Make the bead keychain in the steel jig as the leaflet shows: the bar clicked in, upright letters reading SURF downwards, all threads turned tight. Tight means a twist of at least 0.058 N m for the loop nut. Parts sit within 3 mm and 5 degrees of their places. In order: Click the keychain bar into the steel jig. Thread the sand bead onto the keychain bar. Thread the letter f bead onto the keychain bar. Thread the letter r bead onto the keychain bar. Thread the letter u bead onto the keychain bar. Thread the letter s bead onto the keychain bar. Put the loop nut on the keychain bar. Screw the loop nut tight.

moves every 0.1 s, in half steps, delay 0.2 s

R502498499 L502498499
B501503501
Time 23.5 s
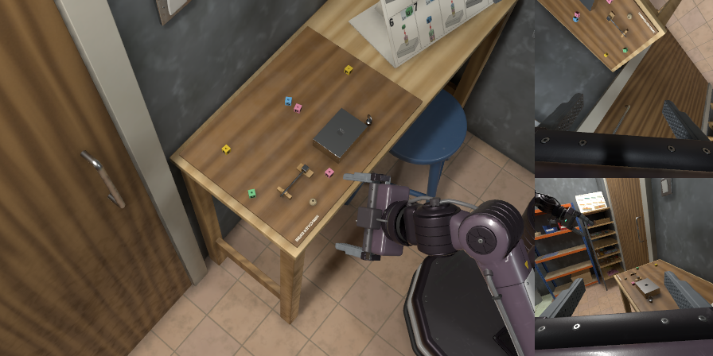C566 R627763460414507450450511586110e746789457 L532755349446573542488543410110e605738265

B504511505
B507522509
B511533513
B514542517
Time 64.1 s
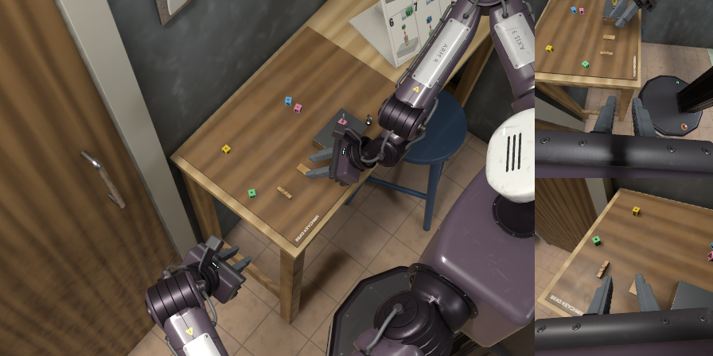C566 R517821400428569509513500599031e601729450 L486800344546570554576500435022e500753247

R416514480501462504500e476538498
R418520483500468503500e461528487
R424526484500474503500e454528481
R442536488500484503500e456534480
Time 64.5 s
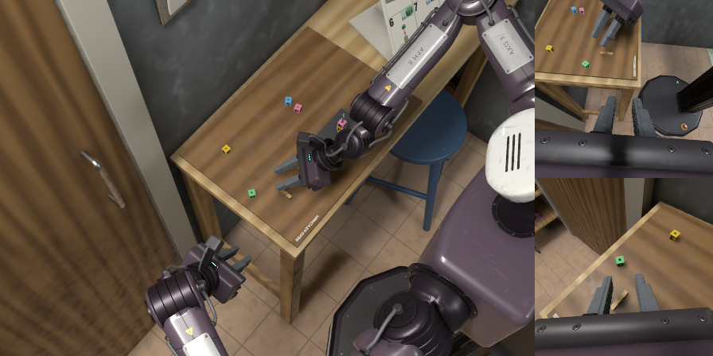C566 R498825395427568490486500599031e595736448 L486800344546570554576500435022e500753247

R458542494500494503500e460532480
R475540496
R486532498
R496518501
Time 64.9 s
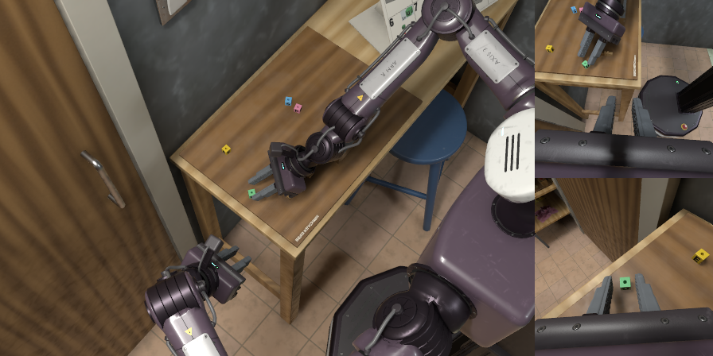C566 R488834393427567484479500598031e586742444 L485800344546570554576500435022e500753246

hold
hold
hold
R503498500500500500482
hold
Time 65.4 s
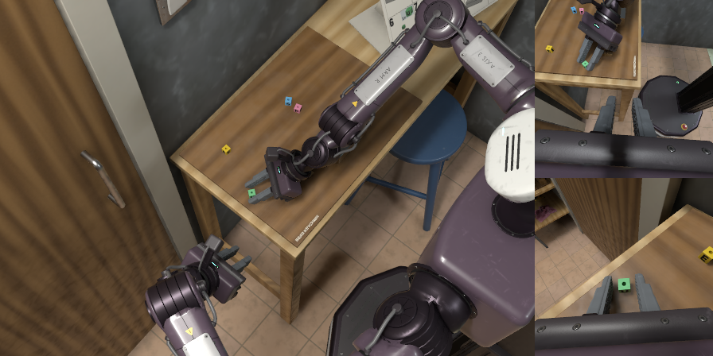C566 R487836393427567484479500598031e585744443 L485800344546570554576500435022e500753246

hold
hold
hold
hold
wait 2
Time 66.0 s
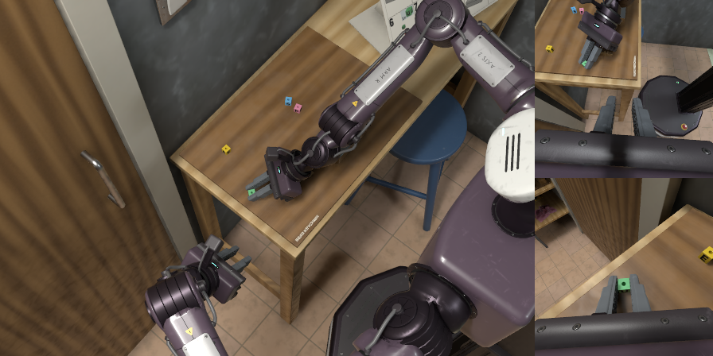C566 R487836393427567484479500598016e585744443 L485800344546570554576500435022e500753246

R503488500500500500496
R505468504500502500500
R518454511500508500500
R536448526500516500500
R550448538500524500500
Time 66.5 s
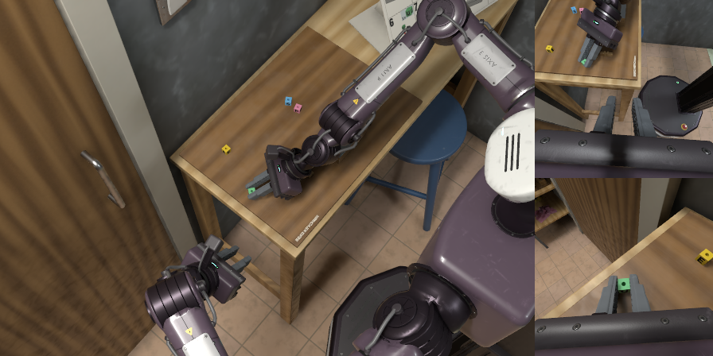C566 R487832393427567485480500598016e588741445 L485800344546570554576500435022e500753246

R563454548500532500500
R569458551500536500500e551470519
R571458552500536500500
R572460554500536500500
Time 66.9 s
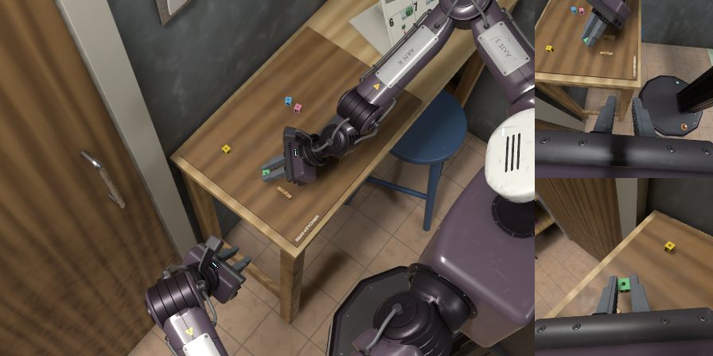C566 R499821402426567500501500600016e599734450 L486800344546570554576500435022e500753246

R572460554500536500500
R572458554502536499500
R572458554502536499500e527472500
R571460552502536499500e522468496
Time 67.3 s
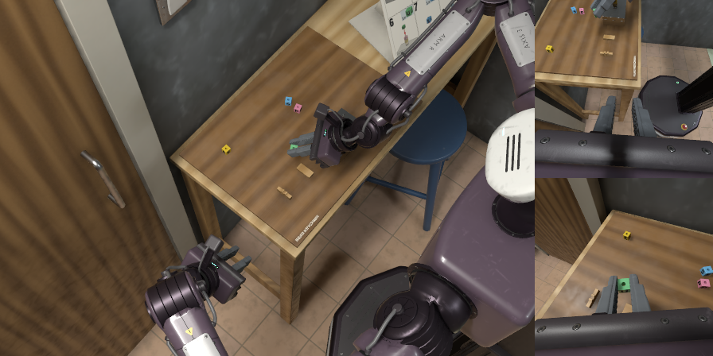C566 R515812414428567520527501596016e611730453 L486800344546570554576500435022e500753247

R572460554502536499500e521470495
R568462552500536500500
R560466545500532500500
R546480536502524499500
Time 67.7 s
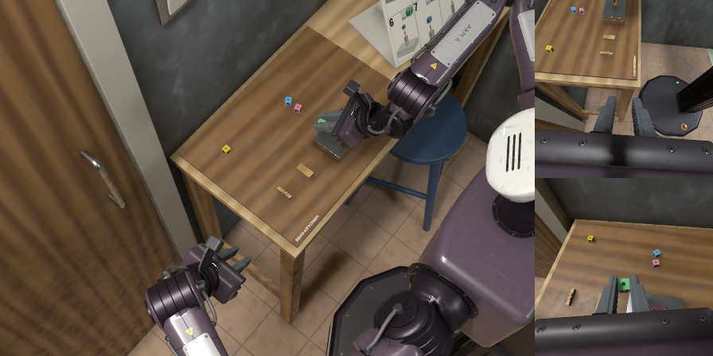C566 R530803425436567538551500586016e618723452 L485800344546570554576500435022e500753247

R529502523502516499500
R515512511
R507508502
hold
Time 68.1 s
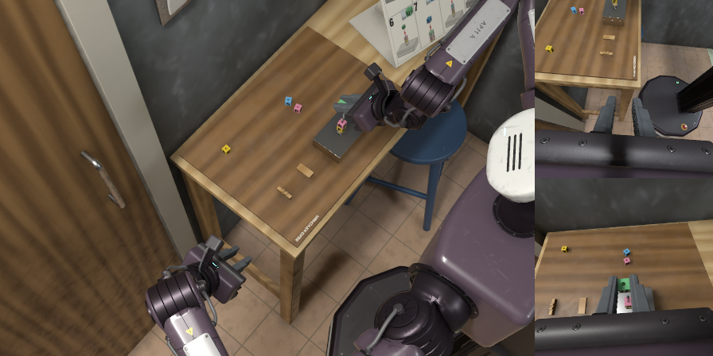C566 R538801432443567548564500577016e618722452 L486800344546570554576500435022e500753247

hold
hold
R506508495500502500500
R510516490
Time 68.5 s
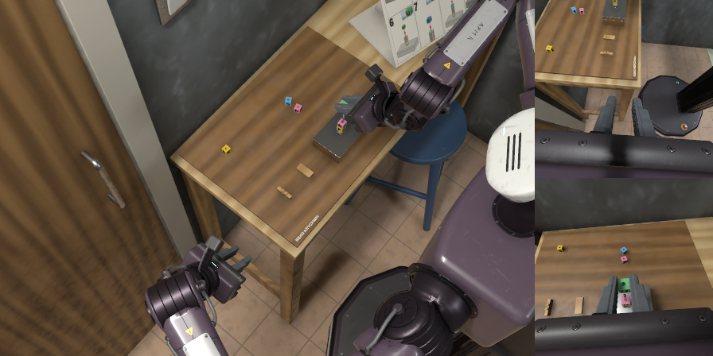C566 R539801432443567548564500577016e618722452 L486800344546570554576500435022e500753247

R510518493
R506516498
R504516499
R503518500
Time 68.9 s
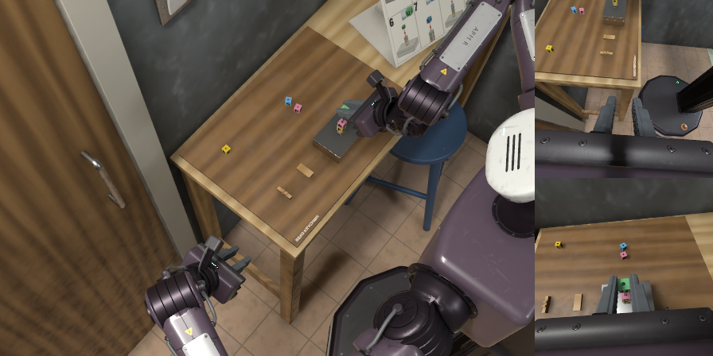C566 R540805430443567548565500576016e615723452 L485800344546570554576500435022e500753247

R502526499e484510499
R502534499
R503532500
R504528499498500501510
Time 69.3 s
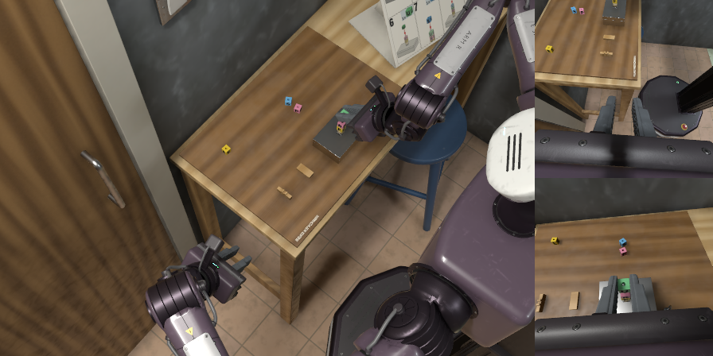C566 R540811431443567549565500576016e612726452 L486800344546570554576500435022e500753247

R504516499500500500508
hold
hold
hold
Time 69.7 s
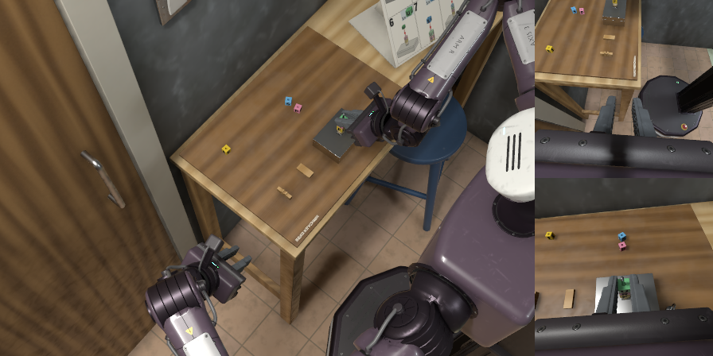C566 R540815431443567549565500576026e611729452 L486800344546570554576500435022e500753247

hold
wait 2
R503476498500500500507
R501456502
R488452514496492495500
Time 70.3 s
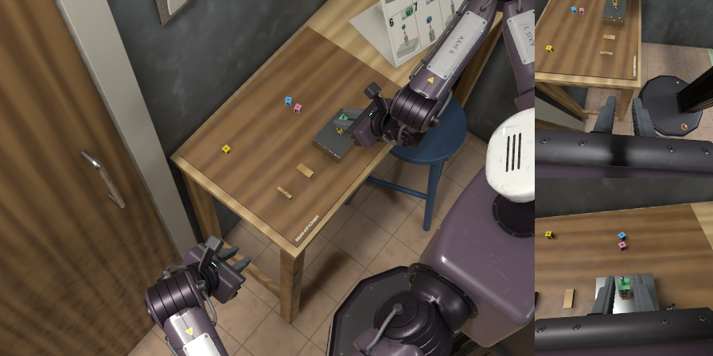C566 R540814431444567548565500576024e612728452 L486800344546570554576500435022e500753247

R473462527495482489500
R460492540492474486500
R450524547491470484500e543520508
R445540550491468484500
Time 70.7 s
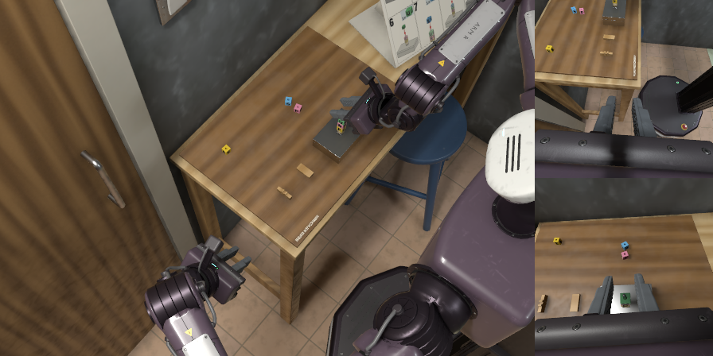C566 R535806434444571542558498582031e626727454 L486800344546570554576500435022e500753247

R444544549493466483500
R447546549491468481500
R448546548490468483500
R450550547491470484500
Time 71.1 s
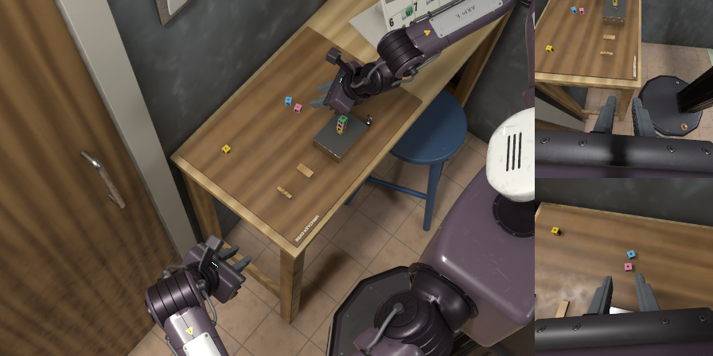C566 R523815446446581523536497593031e624731455 L485800344546570554576500435022e500753247

R454554541493474488500
R466558525497484492500
R480560510499494496500e452522493
R492552503
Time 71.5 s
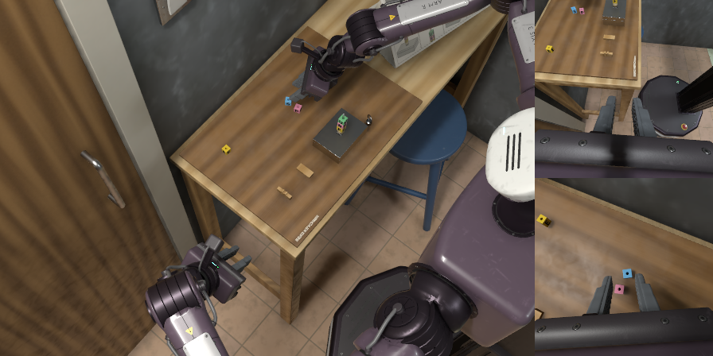C566 R511826456453588507516500599031e612735454 L485800344546570554576500435022e500753246

R497536500
R503520500
R503506500
hold
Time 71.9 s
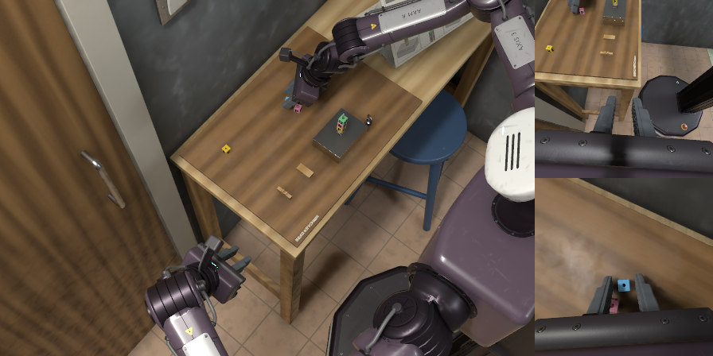C566 R509836456454589507514500599031e607739454 L486800344546570554576500435022e500753246

hold
R502498499501500502482
hold
hold
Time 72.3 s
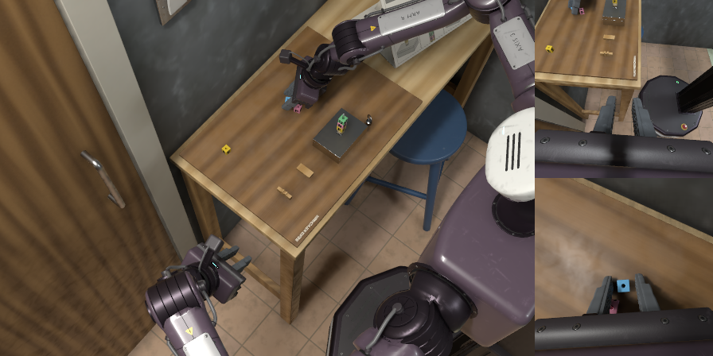C566 R509837456454588507514500599031e607739454 L486800344546570554576500435022e500753246

hold
R504496499
R504478499
R509456496498502501496
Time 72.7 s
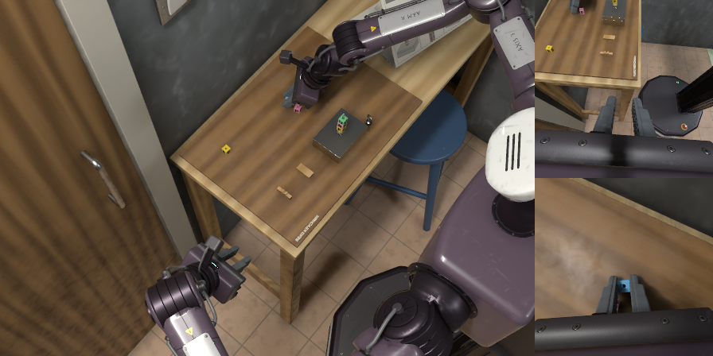C566 R509837456453588507514499599016e608739454 L485800344546570554576500435022e500753246

R524444482498510501500
R539440469500518500500
R554438458502526499500
R563440451499530498500
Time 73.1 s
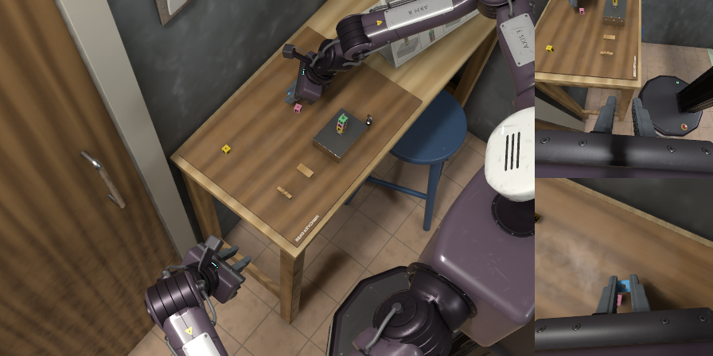C566 R513825452453588510521500598016e614734454 L486800344546570554576500435022e500753246

R567440449499530498500e529466496
R567440449499530498500e521462492
R565442447500532500500
R567444449502532499500
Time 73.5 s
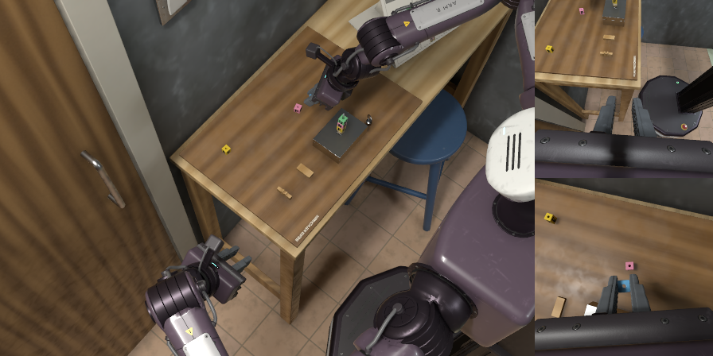C566 R526814442456588519540500592016e623726454 L486800344546570554576500435022e500753246

R560448453500528497500
R549460462499524498500
R536484474499516498500
R521504485499508498500
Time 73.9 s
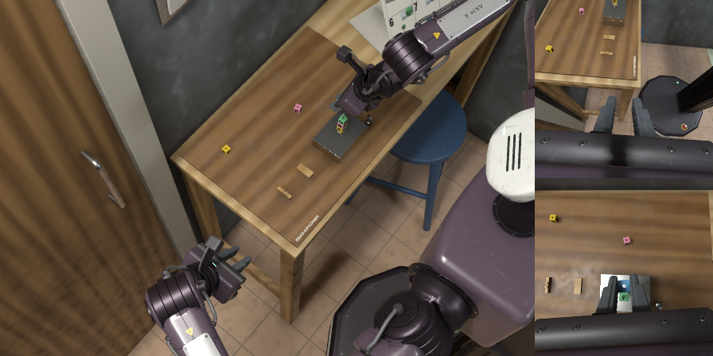C566 R539802432462588528559500580016e624720452 L486800344546570554576500435022e500753247

R510508493500504500500
L503498500
hold
hold
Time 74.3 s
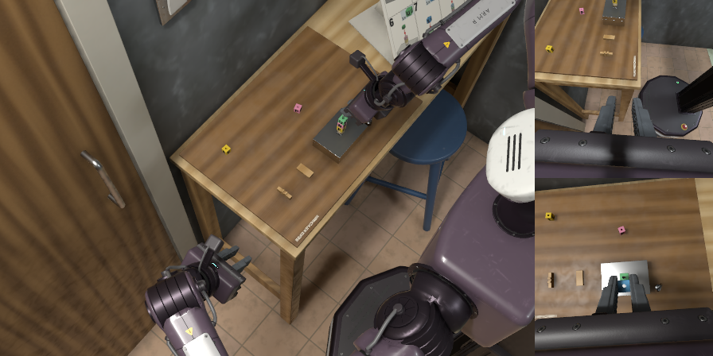C566 R542802429464588530564500577016e622719451 L485800344546570554576500435022e500753247

R494506505
R485516511
R488518511e487504499
R496516505
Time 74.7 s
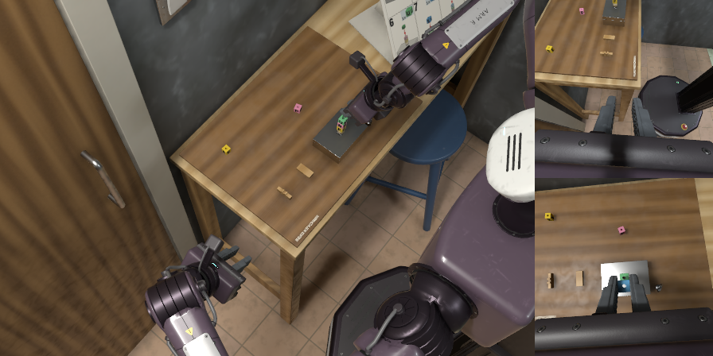C566 R541803429464588530564500577015e621720451 L486800344546570554576500435022e500753247

R502516499
R504520499
R503524500
R503526500500500500510
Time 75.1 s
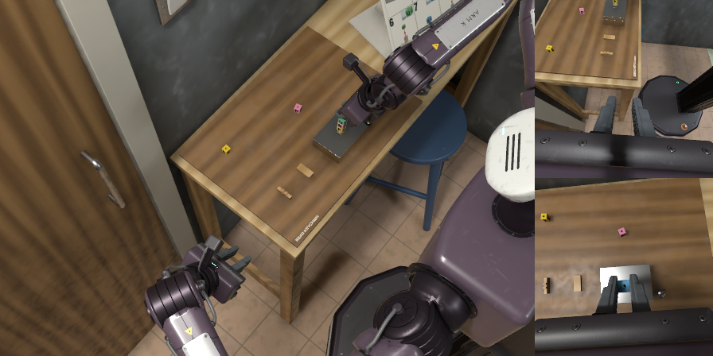C566 R540807430464588530564500577015e619721452 L485800344546570554576500435022e500753247

R503516500500500500508
hold
hold
hold
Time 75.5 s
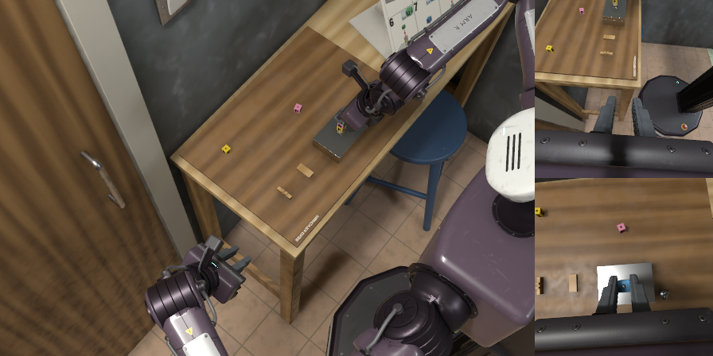C566 R540812431464588530564500577019e618723452 L485800344546570554576500435022e500753247

hold
hold
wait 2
R519488489500496500507
R533478481500490503500
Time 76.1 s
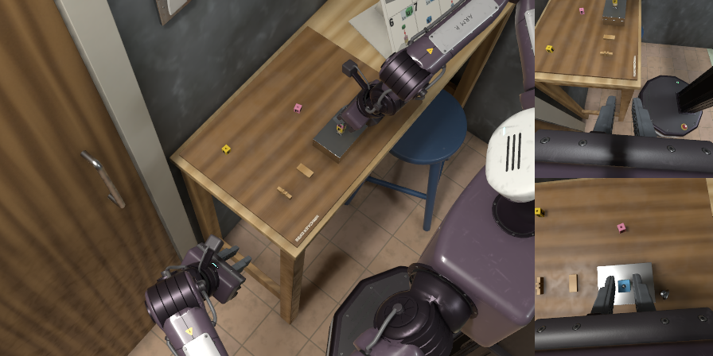C566 R540812430464588530564500577023e618723452 L485800344546570554576500435022e500753247

R541482488499472506500
R542494499498452507500
R534508512497442510500
R524516519497440510500
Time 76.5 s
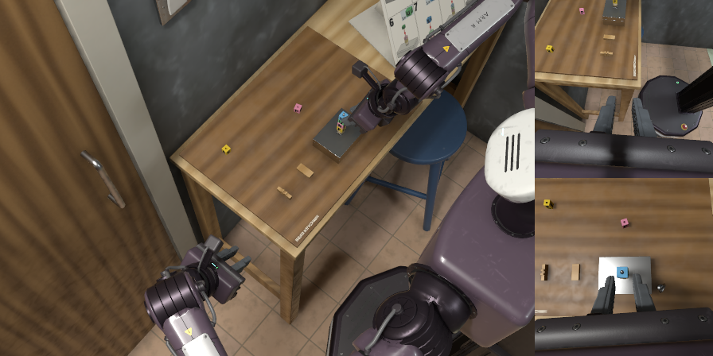C566 R546808428458587524551502586030e637728454 L485800344546570554576500435022e500753246

R521522522497436510500
R521524525497430512500
R523526528498426514500
R526526528498424514500
